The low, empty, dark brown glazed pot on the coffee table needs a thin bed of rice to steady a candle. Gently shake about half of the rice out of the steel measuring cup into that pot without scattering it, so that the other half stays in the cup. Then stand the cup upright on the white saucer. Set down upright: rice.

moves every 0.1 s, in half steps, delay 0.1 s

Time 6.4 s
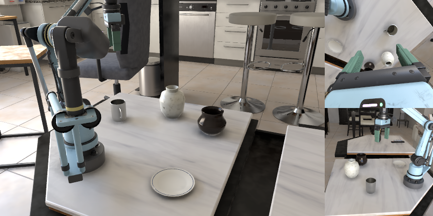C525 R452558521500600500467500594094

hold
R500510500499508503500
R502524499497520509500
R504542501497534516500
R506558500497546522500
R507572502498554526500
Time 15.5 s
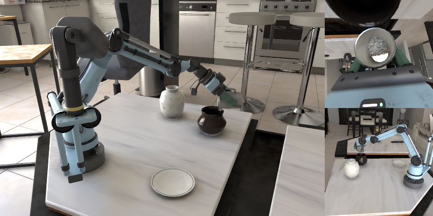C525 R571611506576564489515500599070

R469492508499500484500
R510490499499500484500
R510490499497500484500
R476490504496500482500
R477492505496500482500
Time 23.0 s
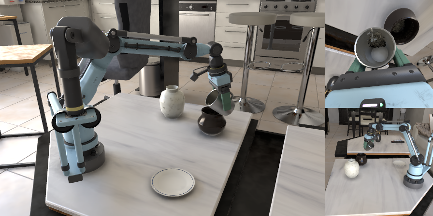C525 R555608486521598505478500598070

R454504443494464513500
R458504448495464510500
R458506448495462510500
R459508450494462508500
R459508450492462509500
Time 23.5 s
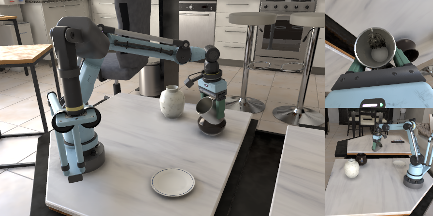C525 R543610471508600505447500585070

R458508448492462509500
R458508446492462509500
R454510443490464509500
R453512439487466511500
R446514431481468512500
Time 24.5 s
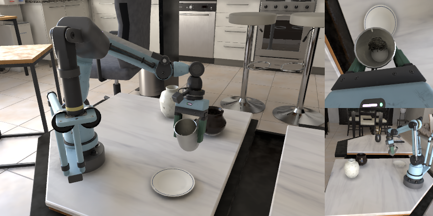C525 R517617438487596475411500546070

R462516447463494516500
R463520449463494516500
R466532452465490515500
R471544457471488514500
R480552471482490508500
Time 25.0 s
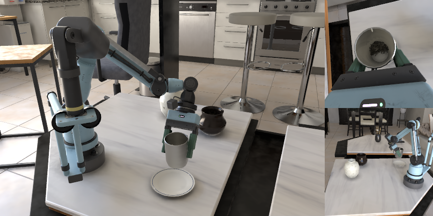C525 R508624425478581445408501539070

R490552489492492502500
R497534499498494501500
hold
hold
hold
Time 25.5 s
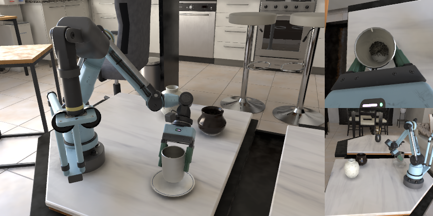C525 R506632422479577439406500534070

R500500500
hold
hold
R502514499
R502530499
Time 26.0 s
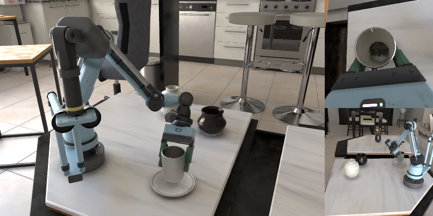C525 R506633422479577440406500534070

R500532500
R500524500
R500514500
R500510500500500500524
hold
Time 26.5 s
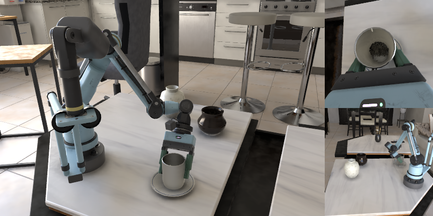C525 R506639422479577440406500534070

hold
hold
hold
hold
hold
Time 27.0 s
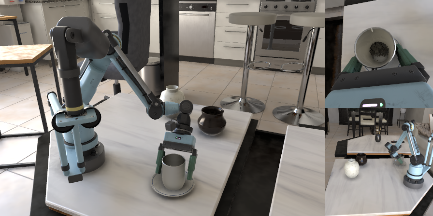C525 R506640422479577439406500534094

hold
hold
hold
R506488517
R513474534
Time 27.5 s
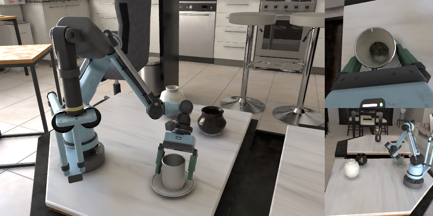C525 R506639422479577439406500534094

R517454547
R518436551
R515422548
R512420538
R509430527
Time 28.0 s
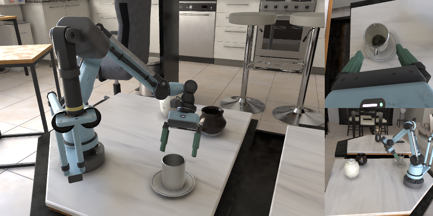C525 R510624434479577440406500534094

R506446517
R504470507
hold
hold
hold
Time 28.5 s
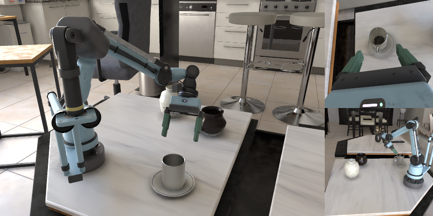C525 R511614437479577440406500534094

hold
hold
hold
hold
hold
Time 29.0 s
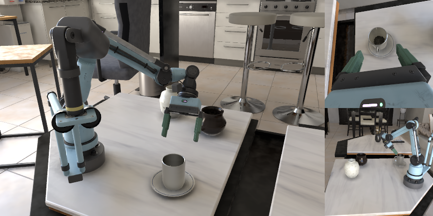C525 R511615437479577439406500534094

hold
hold
hold
hold
hold
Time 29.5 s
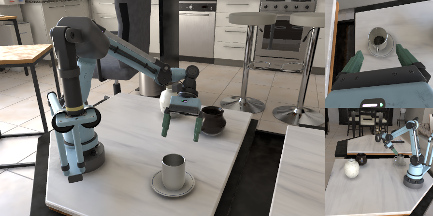C525 R511615437479577439406500534094

hold
hold
hold
hold
hold
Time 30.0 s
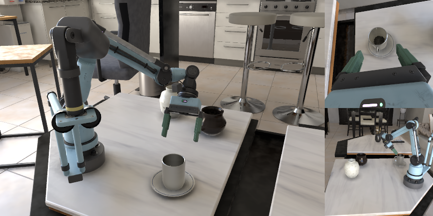C525 R511615437479577439406500534094

done
